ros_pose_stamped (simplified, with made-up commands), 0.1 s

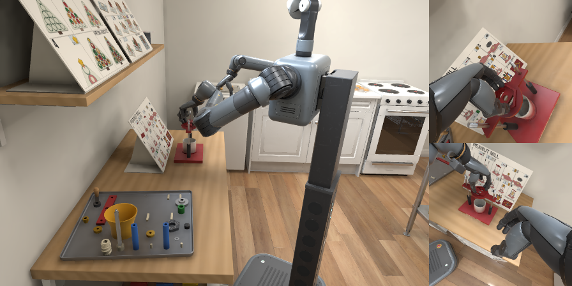R 514 -256 273, -32 13 -94, 83 51 -21, 40, tips 17 18 124, 26 75 125, 6 75 124, -15 75 121. L 600 -11 193, 2 1 -100, -100 -4 -2, 43, tips 15 -16 124, 26 -73 125, 6 -77 125, -14 -43 57. Base. Camera -257 1271 739, 44 -81 -40, -87 -49 3
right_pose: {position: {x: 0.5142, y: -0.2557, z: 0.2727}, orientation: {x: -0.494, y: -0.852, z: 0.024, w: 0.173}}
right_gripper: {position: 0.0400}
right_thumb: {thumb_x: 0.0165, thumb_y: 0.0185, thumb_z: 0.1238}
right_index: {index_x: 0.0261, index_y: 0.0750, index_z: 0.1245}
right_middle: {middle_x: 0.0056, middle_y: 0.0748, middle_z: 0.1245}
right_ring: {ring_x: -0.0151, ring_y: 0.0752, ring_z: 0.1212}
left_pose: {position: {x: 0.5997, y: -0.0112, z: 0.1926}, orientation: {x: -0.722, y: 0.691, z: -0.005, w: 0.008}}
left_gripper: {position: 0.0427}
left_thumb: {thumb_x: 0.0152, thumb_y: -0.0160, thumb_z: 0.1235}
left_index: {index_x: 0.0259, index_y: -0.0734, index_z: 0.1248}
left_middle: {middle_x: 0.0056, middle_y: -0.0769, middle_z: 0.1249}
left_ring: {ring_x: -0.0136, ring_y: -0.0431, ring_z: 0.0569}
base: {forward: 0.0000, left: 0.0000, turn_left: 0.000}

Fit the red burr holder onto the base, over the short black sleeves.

right_pose: {position: {x: 0.5138, y: -0.2554, z: 0.2729}, orientation: {x: -0.494, y: -0.852, z: 0.024, w: 0.173}}
right_gripper: {position: 0.0399}
right_thumb: {thumb_x: 0.0166, thumb_y: 0.0182, thumb_z: 0.1239}
right_index: {index_x: 0.0260, index_y: 0.0755, index_z: 0.1247}
right_middle: {middle_x: 0.0056, middle_y: 0.0745, middle_z: 0.1242}
right_ring: {ring_x: -0.0155, ring_y: 0.0755, ring_z: 0.1212}
left_pose: {position: {x: 0.5989, y: -0.0113, z: 0.1772}, orientation: {x: -0.723, y: 0.691, z: -0.008, w: 0.011}}
left_gripper: {position: 0.0277}
left_thumb: {thumb_x: 0.0193, thumb_y: -0.0455, thumb_z: 0.1162}
left_index: {index_x: 0.0251, index_y: -0.0570, index_z: 0.1206}
left_middle: {middle_x: 0.0056, middle_y: -0.0610, middle_z: 0.1202}
left_ring: {ring_x: -0.0134, ring_y: -0.0429, ring_z: 0.0573}
